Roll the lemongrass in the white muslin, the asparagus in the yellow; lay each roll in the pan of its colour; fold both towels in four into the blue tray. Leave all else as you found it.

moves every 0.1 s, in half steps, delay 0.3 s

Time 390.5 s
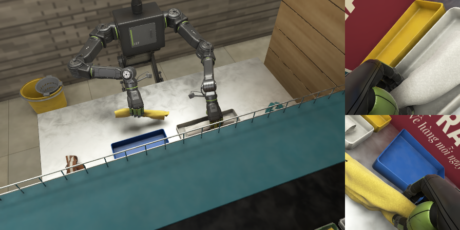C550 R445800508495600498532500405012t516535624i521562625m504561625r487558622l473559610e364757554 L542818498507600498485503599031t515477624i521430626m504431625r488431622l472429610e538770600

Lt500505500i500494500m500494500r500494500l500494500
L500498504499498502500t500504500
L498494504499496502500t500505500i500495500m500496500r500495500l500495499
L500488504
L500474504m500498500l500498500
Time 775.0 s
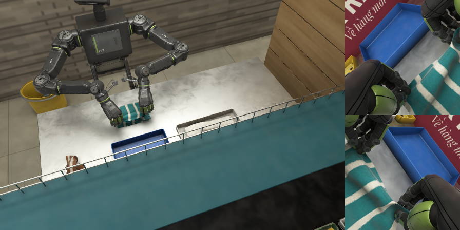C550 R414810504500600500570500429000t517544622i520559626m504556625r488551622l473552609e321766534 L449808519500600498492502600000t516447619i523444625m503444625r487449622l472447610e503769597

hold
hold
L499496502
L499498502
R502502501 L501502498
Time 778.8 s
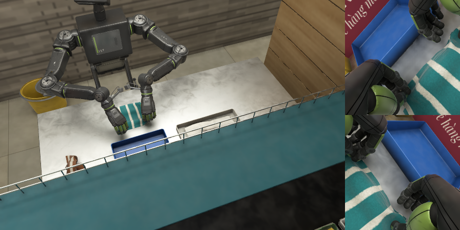C550 R420816496497600503568504427031t515524624i521570625m504570625r488571621l472572609e330768533 L452817512500600500495500600000t516447619i523444625m503444625r487449622l472447610e501772596

R493498505506500505500i500501500m500501500r500501500l500501500
R489498508508500506500t500499500
R488500510510500507500
R489506508509502509500
R492510507507500508500
R495510504506500505500
R499508502
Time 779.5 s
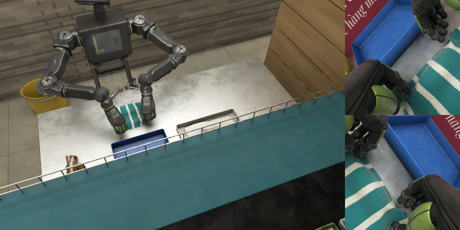C550 R418816497492599508568511427033t515524624i521571625m504571625r488571621l473573609e331767533 L452817512500600500495500600000t516447619i523444625m503444625r487449622l472447610e501772596

R501504503502500501500
hold
hold
hold
R499498502
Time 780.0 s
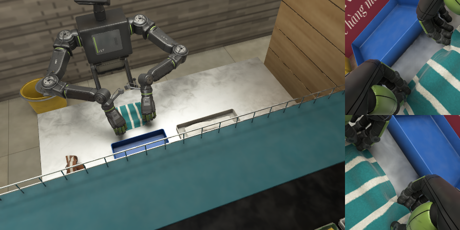C550 R417819498488598513567518428033t515523624i521571625m504571625r488571621l473573609e332767532 L452817512500600500495500600000t516447619i523444625m503444625r487449622l472447610e501772596

R499502502
R496504503
R496504503
R498506504
hold
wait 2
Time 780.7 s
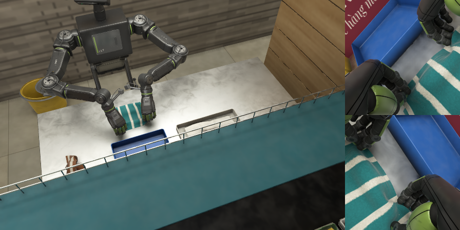C550 R416819498488598513567517428032t515523624i521570625m504571625r488571621l473573609e332768533 L452817512500600500495500600000t516447619i523444625m503444625r487449622l472447610e501772596

Ri500502501
hold
R496506503
hold
Ri500503501
hold
hold
Ri501504500
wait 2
Ri500504501
R497506505t501501500i500503501r500495500l500496500
Rt501510498i500497500m500497499l500495500
Rt502520495i500492499m500495499r500496500
R495508504t503528490i499486496m501492497r500498500l500498500
R495506506500500500500t502523491i499488496m501492498r500497500l500497500
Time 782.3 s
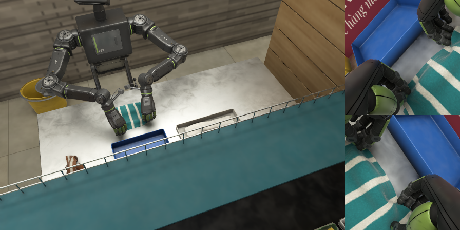C550 R417819498489599513567517428032t515523624i521570625m504571625r488570622l473572609e332768533 L452817512500600500495500600000t516447619i523444625m503444625r487449622l472447610e501772596

Ri500491497m500494498r500496500l500496500
R495502504t501511496i500491498m500495500r500496500l500496500
R495504504498500499500i500490498r500497500l500497500
R495506504t501512495i500489497m500495499r500497500l500497500
R495508504t501514494i499488496m500494498r500497500l500497500
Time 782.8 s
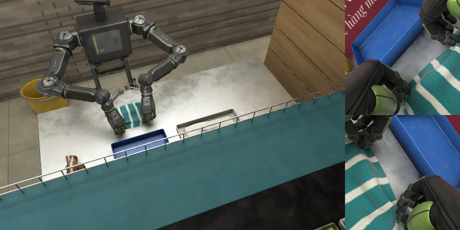C550 R416820498489599512567517428000t517546618i521561623m504562623r488563622l473565609e331768533 L452817512500600500495500600000t516447619i523444625m503444625r487449622l472447610e501772596

Rm500494498r500497500l500497500
R495508506t501515493i499487496m500494498
R493508505499500502500m500494498
Rm500494498r500499500l500499500
Ri500486496m500493498r500499500
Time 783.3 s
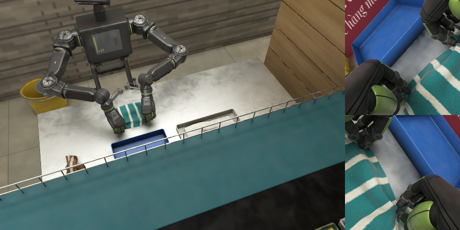C550 R416820499490599511567515427000t516546619i520561624m504560624r488558622l473560609e330769533 L452817512500600500495500600000t516447619i523444625m503444625r487449622l472447610e501772596

Rt502516492r500499500l500499500
Ri500485495r500499500l500499500
R495508504502500501500t502518492m501493497r500498500l500498500
hold
Ri500485495
Ri500484494m500492496r500499500l500499500
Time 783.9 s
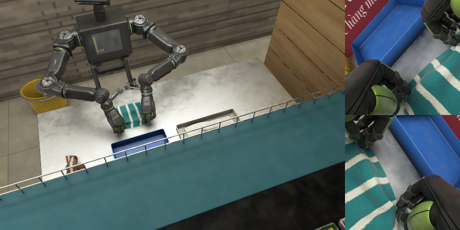C550 R416820499491599510567514427000t516545620i520560625m504559625r488556622l473558609e330769533 L452817512500600500495500600000t516447619i523444625m503444625r487449622l472447610e501772596

Rt502518491
R495506504499500502500 L499496502
R496502507 L498496504
R495494509498500499500 L497492505
R494486511496502498500 L498490508499500497500
R494478515496502495500 L495484513
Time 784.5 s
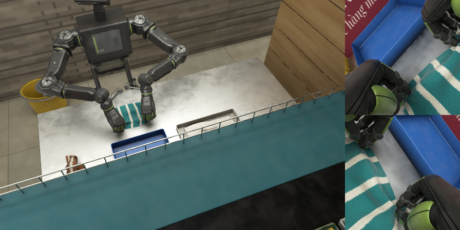C550 R416820499491599510567514427000t517546620i520560625m504559625r488555622l473557609e329769533 L452816512500600500495500600000t516447619i523444625m503444625r487449622l472447610e501772596

R494474520496500495500 L493482519500502500500
R493472521494500495500 L492478520
R492472523494502495500 L493478521498502499500
R492474523496502495500 L492478520
R492476520495502497500 L493480519
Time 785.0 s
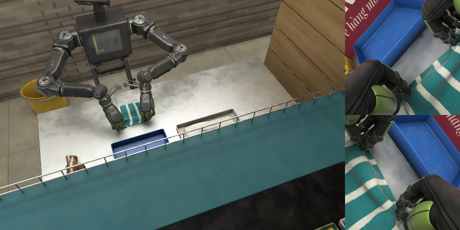C550 R415816502494600507567509427000t517546620i521561625m504558625r488555622l473557609e326768533 L451814515500600500496500600000t516447619i523444625m503444625r487449622l472447610e502771596

R493480517 L494484515
R497486514499500497500 L496488512499502502500
R498492508499500497500
L499496502500500500500
L499498502
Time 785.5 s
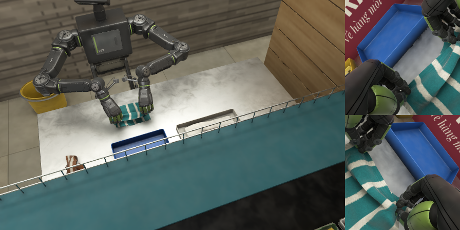C550 R413810507497600502566504425000t517546620i521561625m504558625r488555622l473557609e322766534 L449809519501600499497501600000t516447619i523444625m503444625r487449622l472447610e504769598

hold
hold
R501502498 L501502498
R504506493 L503508495
R505512487 L506514489
R506516480501500503500 L507518483
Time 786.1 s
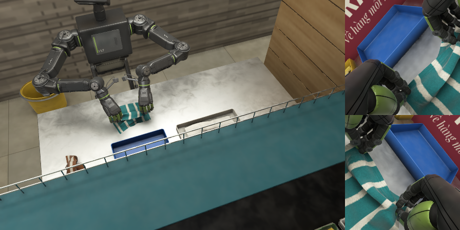C550 R413809508498600502566503425000t517546620i521561625m504558625r488555622l473557609e321766534 L449808519500600498497502600000t516447619i523444625m503444625r487449622l472447610e504769598

R507516479 L507520481
R508516480 L507520481500500500500
R508518480500500500500 L507518481
R506516480502500501500 L507518483500500500500
R506512485 L506514488
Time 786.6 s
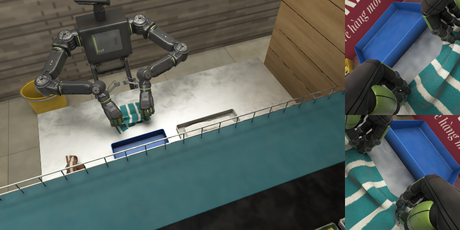C550 R415813503497600503566504425000t517546620i521561625m504558625r488555622l473557609e324767534 L451813515500600499497501600000t516447619i523444625m503444625r487449622l472447610e502771597

R503508490 L505508491
L502504496
R500498500
hold
hold
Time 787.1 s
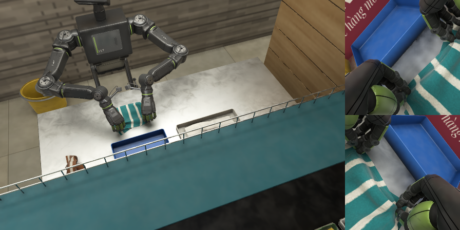C550 R416817498496600504566505425000t517546620i521561625m504558625r488555622l473557609e327769533 L452817511500600499497501600000t516447619i523444625m503444625r487449622l472447610e501772596

L499496502502500501500
R499496502t501511495i500487496m500495498r500502500l500502500 Lt502493496i498511495m501505497r500498500l500497500
Rt499496502i500495499m500501500r500506500l500506500 L499494502t500508502i499502498m501499499r500493500l499493500
R499494502t498484504i500503500m500506501r500508500l500506500 L499494502t499519505i499497500m501495500r500492500l500493500
R499490502t498481504i500506500m500508501r500509500l500507500 L499490502t499525505i499492500m500490500r500489500l500492500
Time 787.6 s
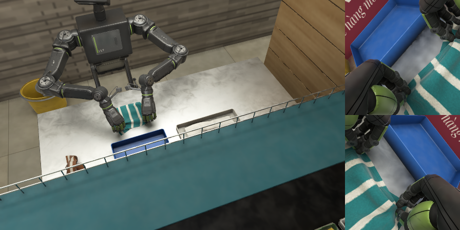C550 R416817498496600504566505425000t517546620i521561625m504558625r488555622l473557609e327769533 L452817511500600500497500600000t516447619i523444625m503444625r487449622l472447610e501772596

R498486504i500506500m500505500r500505500l500506500 L498486504t500517504i499494501m500493501r500493500l500493500
R495476509499500497500t500491500i500506500m500505500r500506500l500508500 L496476507t500511501i499492500m500493500r500491500l500490500
R494466515496502495500r500505500 L494466512498502499500
R487464529494504495500t500496500i500505500m500505500r500506500l500506500 L486462527496504500500t500506500i500493500m500494500r500493500l501493500
R479470545494504495500t500496500i500505500m500505500r500505500l500505500 L480470543494504499500r500496500
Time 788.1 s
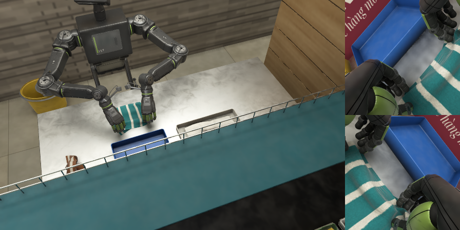C550 R416815499497600503566505425025t515527625i521566625m504566625r488566621l473568609e326767533 L452815511500600500497500600022t515472625i521435625m504435625r487435622l472434610e501771595

R475480557494502495500 L475480557494502499500t500505500i500496500m500496500r500496500l500496500
R474488563494502495500t500496500i500504500m500504500r500504500l500504500 L470488561493502501500t500505500i500496500m500496500r500496500l500495500
R472492567494502495500 L469492563493502501500
R471492564494502495500t500496500i500503500m500503500r500503500l500503500 L472492562496502500500t500503500i500496500m500496500r500497500l500497500
R475492561494502495500 L472492558496502500500t500502500i500498500
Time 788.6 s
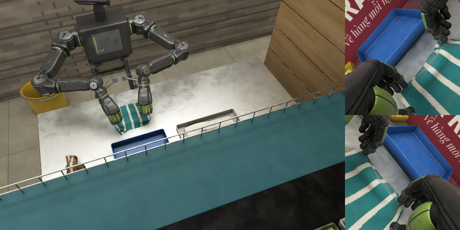C550 R412808509502600498565497424037t515522624i521573625m504573625r488573622l473575609e319766534 L448808521500600495500505600036t515478625i521428625m504428625r487427622l472426610e504769599

R476494555494502495500i500502500m500502500r500502500l500502500 L475492552496502500500t500502500i500498500m500498500r500498500l500498500
R482494543t500499500 L481492542496502500500m500499500
R488494532496500498500t500499500 L486494531497502501500
R493496519 L493498517
hold
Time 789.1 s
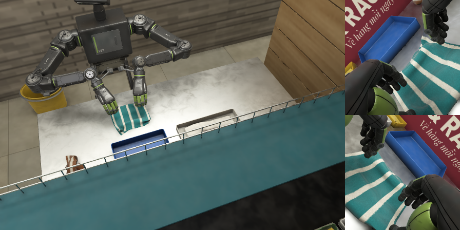C550 R405807524507599491563489423045t515517624i521577625m504577625r488577622l473579610e310767538 L440806536500599489501511599044t515483625i521424625m504423625r487423622l472421610e508770603

L499498502
hold
hold
hold
R501506503 L498506504
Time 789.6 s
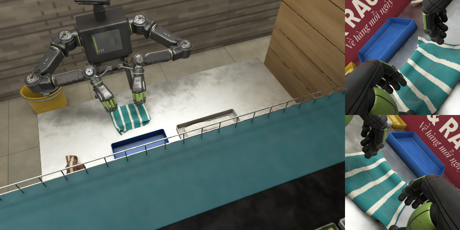C550 R404806527508599490562488423046t515517624i521577625m504577625r488578622l473580610e309768538 L439806539499599489502511599045t515483625i521423625m504423625r487423622l472421610e508770604

R501514503 L500514504
R502526505502502501500 L501526507
R502532505 L500534509
R502536505 L499538511
R502536505 L499536511
R502528505 L500528509
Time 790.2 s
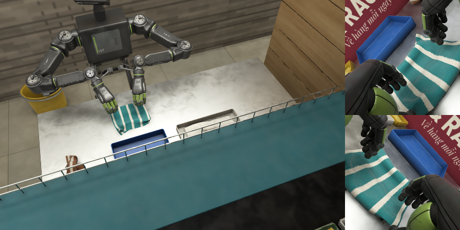C550 R404811527507599491562488422046t515517624i521577625m504577625r488578622l473580610e309769539 L439810539499599489502511599045t515483625i521423625m504423625r487423622l472421610e508772605

R500518504 L502518505
R501508503 L501510503
hold
hold
R499498502
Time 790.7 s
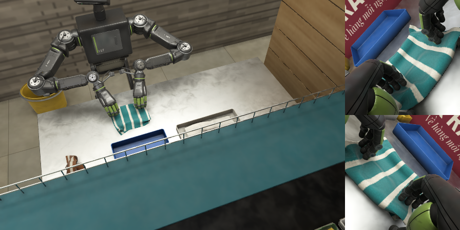C550 R405818528507599491562488422046t515517624i521577625m504577625r488578622l473580610e309774539 L439818541499599489502511599045t515483625i521423625m504423625r487423622l472421610e508777608

hold
R499500502
L499500502
R499502502
R499502502
R499502502 L499500502
R499502502
L499500502
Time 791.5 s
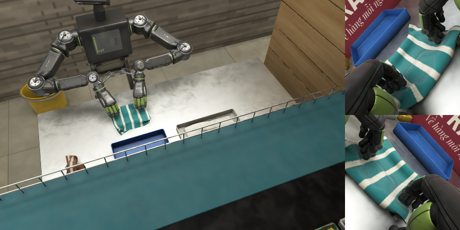C550 R405819528507599491562488422046t515517624i521577625m504577625r488578622l473580610e309775540 L439819541499599489502511599045t515483625i521423625m504423625r487423622l472421610e508777608

R500502500 L499500502
hold
Rt500501500 L501500503
hold
R499502502500500500500
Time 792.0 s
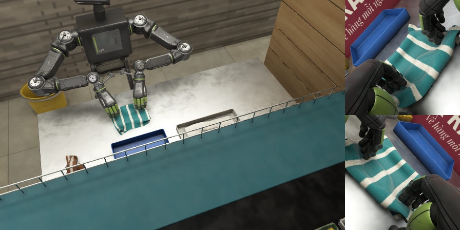C550 R405820528507599491562488422046t515516624i521577625m504577625r488578622l473580610e309775540 L439819541499599489502511599045t515483625i521423625m504423625r487423622l472421610e508777608

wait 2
Rt500502500i500499500m500499500r500499500 Lt500498500i500501500m500501500r500501500l500499500
Rt500504500i500498500r500494500l500494500 L500500500t500495499i500502500r500505500l500506500
R499500502t501515498i500493499m500496499 Lt501486497i500506499m500503499
Rt502526494i500487498m500493498 L499500502t500495499i500503500m500501500r500504500
Rt502527492i499485497m500491498r500497500l500497500 Lt501489498i500506499m500504499r500503500l500502500
Rt501515496m500493499r500495500l500495500 L499500502t500504502i500501501m500504501r500501500
R501500503t500502501i500495500m500495500r500493500l500493500 L499500502t500498500i500502500m500501500r500502500l500502500
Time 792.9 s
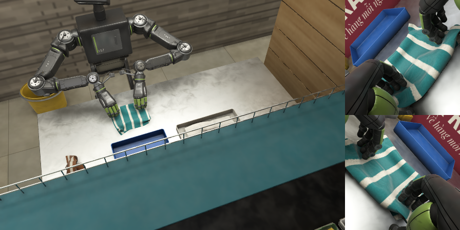C550 R405820528507599491562489422039t515522624i521574625m504576625r488573622l473575610e309775540 L439820541499599489502511599037t515477623i521426625m504424625r487427622l472425610e508777608

Rt499494503i500499501r500494500l500494500 L499500502t501487497i500508498m500504499r500504500l500504500
R499502502t499493503i500500501m500498501r500495500l500495500 Lt501482495i500511498m500505499
Rt499494503r500496500l500496500 L499500502t501492498i500506499m500503500r500503500l500503500
R499500502t499495502i500501501 L499500502t500502501i500501500m500502500r500504500l500504499
Rt500496501r500498500l500498500 Lt499506503i500499501
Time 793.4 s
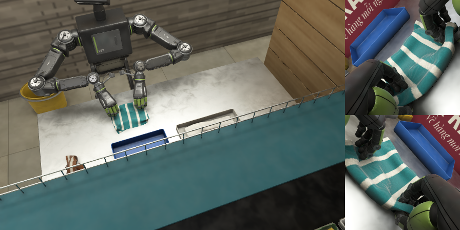C550 R405820528507599491562489422008t517541620i521562624m504565624r488565622l473567610e310775540 L439820541499599489502511599024t516469623i521432624m504428625r487431622l472429610e508778608

Rt500497501m500499501r500498500l500498500 L499502502t499506503i500498501m500500501
R499502502t500497501 Lt499505502r500502500l500502500
Li500499501m500501501r500502500
R499502502r500499500l500499500 Lr500502500l500502500
Lt500503501
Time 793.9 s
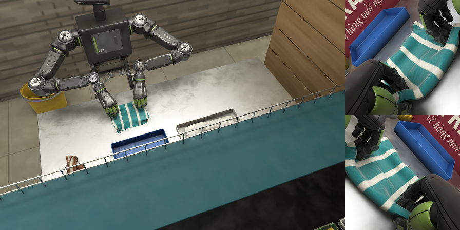C550 R405820528507599491562488422015t515533623i520563625m504564625r488560622l473562610e309775540 L439820541499599488502512599016t516465623i521437624m504432625r487436622l472434609e508778608

Rt500497500i501501500r500501500l499500500 Lt500503501i500498500
Rt500495500i501503500m500502500r500505500l499505500 L501500503t500506501i500497500r500497500l500497500
R499500502t500493501i500504500m500504500r500508500l500507500 L501500503501500498500t500508501i500495501m500499500r500494500l500494500
Ri500504500r500508500l500508500 Lt499508501r500494500l500494500
Rt499494502m500504501 Lt499507501i500497501r500496500
Rt499497501m500501501r500499500l500500499 Lt499504501i500501500m500501500r500501500l500501500
Rt500502500i500499500r500495500l500495500 Lt500502501m500503500
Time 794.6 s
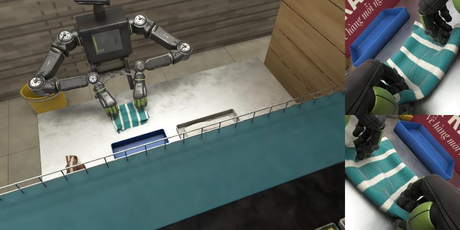C550 R405820528507599491562488422022t516530624i521567625m504567625r488567622l473568610e310775540 L439820541500599489502511599023t515470624i521433626m504432625r487433622l472431609e508778608

Rt500509497i500496499m500497499 Lt500498500i500503499m500501500r500506500l501506500
Rt501515496i500493499m500496499 Lt500493498i500505498m500502499r500505500
Rm500496499 L499500502t500492498i500505499r500504500l500504500
Ri500496499r500499500 Lt500495499
R499502502t500501500i500498500m500498500r500498500l500498500
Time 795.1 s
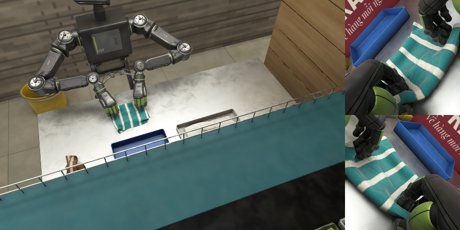C550 R405820528507599491562489422016t516535623i521565624m504566625r488564622l472565610e310775540 L439820541500599489502511599021t515470624i521435625m504433625r487436622l472434609e508778608

Rt499497501i500499500r500497500 L499500502t500501500i500501500r500501500l500501500
R499500502t499496502i500500501m500499501l500498500 Lt500502500
Rt499495502i500501501m500500501 Lt500503501i500499500r500501500
Rr500499500l500499500 Lt500503501
R499502502m500499500r500498500l500498500 Lm500500501
Rt500498500 L499502502t500502501
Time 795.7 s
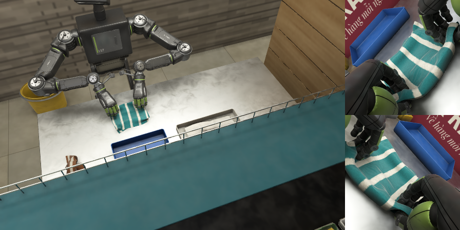C550 R405820528507599491562488422010t515538623i521562625m504563625r488560622l472563610e310775540 L439820541500599489502511599014t515465623i521438625m504435624r487439622l472438609e508778608

Rl500499500 Lt500496499i500502500m500501500
Rt500497501r500502500l500502500 Lt501489497i500506499m500503499
Rt500496501r500504500l500504500 Lt502484494i500509497m500505498r500501500l500501500
Rt500498501m500500501r500502500l500502500 L501500503t501489496i500507498m500504499
Rt500503499i500498499m500499500r500498500l500498500 L501500503t502484493i499511496m500505498r500502500l500502500
R498500504t502515495i499492498m500497499 Lt502482492i499512496m500505498r500501500
Rt503525490i499487496m500494498l500497500 Lt502482491m500506498r500501500
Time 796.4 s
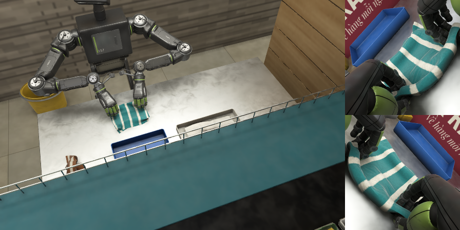C550 R405820528507599491562488422013t515535624i521562625m504563625r488561622l473564610e310775540 L439820541500599489502511599004t516458621i521441624m504438624r487440622l472438609e508778608

R499502502t503522490i499488496m500494498 Lt502483492i499513496r500502500l500501500
Rt503520490i500486495m500494498r500498500l500498500 Lt502482491i499514495
Rt503520490 L501502503500500500500t502481491m501507498l500501500
Ri499485495 Li500515495r500502500l500501500
Rt503521490m500494498r500498500l500499500 Lt502480491
Lm500507497l500501500
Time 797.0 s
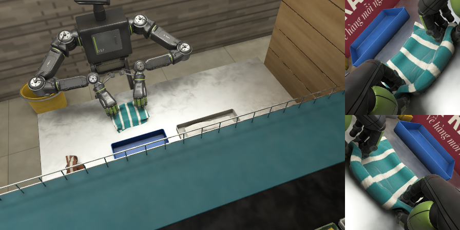C550 R405820528507599491562488422002t516543621i521560625m504560624r488557622l473559610e310775540 L439820541500599488502512599002t516457621i521441624m504439624r487442622l472441609e508778608

Ri500484494m501493498l500499500 Lt502479490i498515494m500508497r500502499l501502500
Rt503522490l500499500 L499500502
Rt503522489r500499500 Li498516494
Ri499483494l500499500
Lt502478489m500508497
Rt503523489m500493497r500499500 Lr500501500
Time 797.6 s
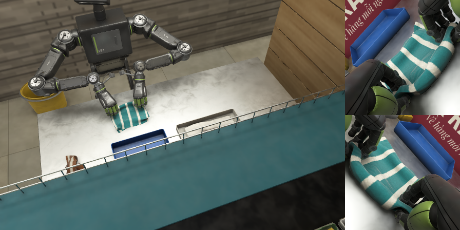C550 R405820528507599491562488422002t516543622i521560625m504559624r488556622l473558610e310775540 L439820541500599488502512599002t516457622i521441625m504439625r487444622l473443609e508778608

Rl500499500
Rr500498500 Lr500501500l500501500
R499498502m500492497 L502498501i500517494m501508497
R500490500 L502492501
R501480498i499482493 L503482499r500501500
R501470498 L504472497t502477489m500509497r500502500
R503462495t503524488 L504462493498500499500i498517493
R505452487498500499500 L506452485t502477489l500501500
R507446479 L507448479497500501500i499518493
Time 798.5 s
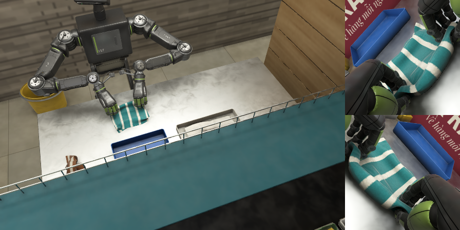C550 R405819528507599491562489422002t516543622i521560626m504558624r487554622l473556610e310774539 L439819541500599489502511599001t517457622i522442626m504440625r487445622l473444609e508777608

R508444475498500499500 L509444473497500501500t503476489r500501500
R509446473496500498500 L512444472m501508496
R511446474 L512444472496500500500t502476488l500501500
R509444473497500496500 L510444472i497519492m501509496r500501500
R509444473 L509444473
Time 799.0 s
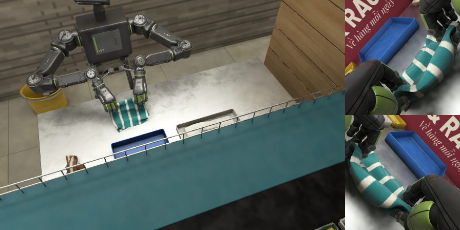C550 R407806523508599490562488422001t516543622i521560626m504558625r487554622l473556610e311768537 L441807536500599487502513599000t517456622i522441626m504441625r487447622l473445609e509770605

R511446470496500498500 L511444470498500499500i497520492
R512448468 L513446466496500500500
R514450464496500498500 L514450464496500500500
R513452462497500496500 L515456463496500500500
R515456458497500496500 L517458459496500500500
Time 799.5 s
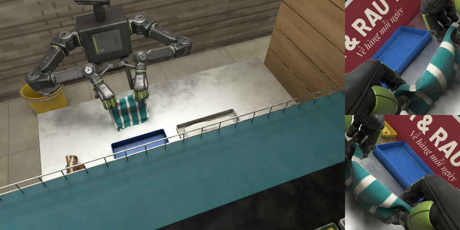C550 R410792515510599488562485423001t516543622i521560626m504559625r487554622l473556610e313761536 L444792527500599485502515599000t517456622i521440626m504442625r487448622l473446609e508763602

R517460455495500497500 L519460456494500499500
R518466453495500497500 L518464453494500499500
R518468453496500495500 L519466451496500500500
R517470455 L517468455496500500500
R514472460496500498500 L514472460496500500500
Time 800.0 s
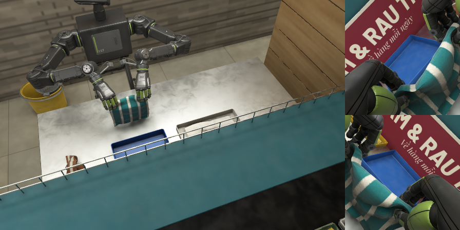C550 R414780504512598485561481423001t516543622i521560626m504559625r487554622l473556610e318756534 L449780516500598481502519598000t516456622i519440626m504442625r487448622l473446609e506758598

R513474466495500497500 L513476466496500500500
R511480474 L511480474496500500500
R506488485 L506488485
L503494495
hold
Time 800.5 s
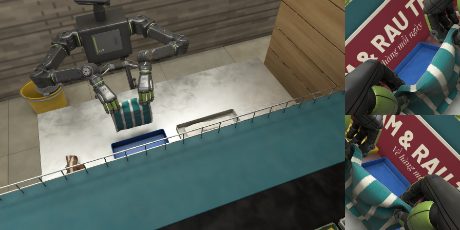C550 R418773492514597483561477424001t516543622i521560626m504559625r487554622l473556610e323753533 L453773504500597478503522597000t516456622i519440626m504442625r487448622l473446609e502754594

hold
hold
R499498502
hold
hold
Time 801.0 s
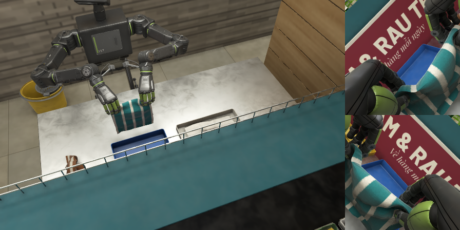C550 R419772489515597482561477424001t516543622i521560626m504559625r487554622l473556610e325752532 L454771501500597476503524597000t516456622i519440626m504442625r487448622l473446609e502754593

hold
hold
hold
hold
hold
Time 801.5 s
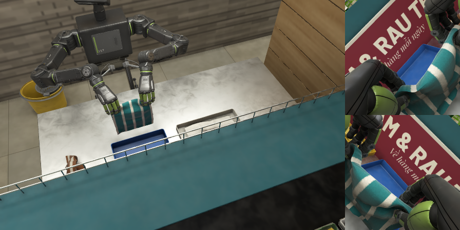C550 R419772489515597482561477424001t516543622i521560626m504559625r487554622l473556610e325752532 L454772501500597476503524597000t516456622i519440626m504442625r487448622l473446609e502754593

hold
hold
hold
hold
hold
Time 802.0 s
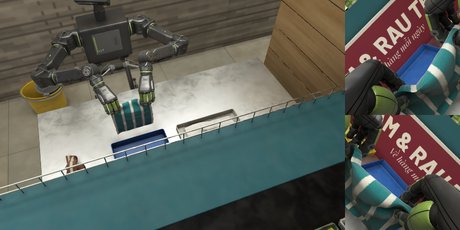C550 R419772489515597482561477424001t516543622i521560626m504559625r487554622l473556610e325752532 L454772501500597476503524597000t516456622i519440626m504442625r487448622l473446609e502754593

hold
hold
hold
hold
hold
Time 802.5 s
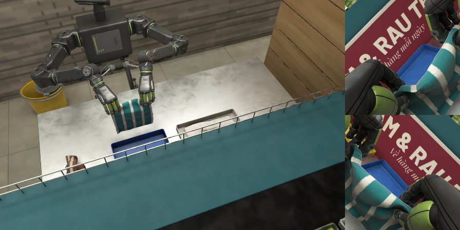C550 R419772489515597482561477424001t516543622i521560626m504559625r487554622l473556610e325752532 L454772501500597476503524597000t516456622i519440626m504442625r487448622l473446609e502754593

hold
hold
hold
hold
hold
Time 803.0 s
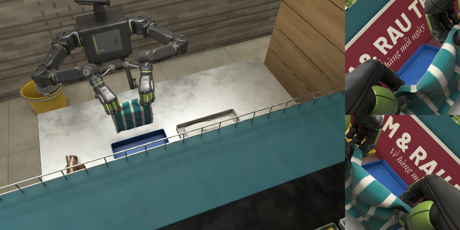C550 R419772489515597482561477424001t516543622i521560626m504559625r487554622l473556610e325752532 L454772501500597476503524597000t516456622i519440626m504442625r487448622l473446609e502754593

hold
R503496495 L501498494
R507496483 L504498484
R509496473 L509496473
R511496465 L513494466
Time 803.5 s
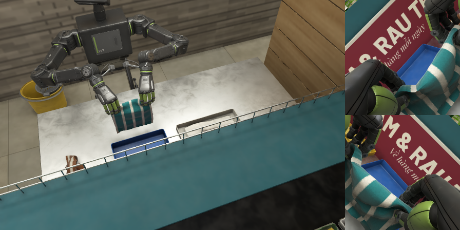C550 R419772489515597482561477424001t516543622i521560626m504559625r487554622l473556610e325752532 L454772501500597476503524597000t516456622i519440626m504442625r487448622l473446609e502754593

R513494462498500499500 L513494462
R515494458 L513496457497500501500
R514496456 L514496456
R515498458 L515498458
R511508470498502499500 L509508469
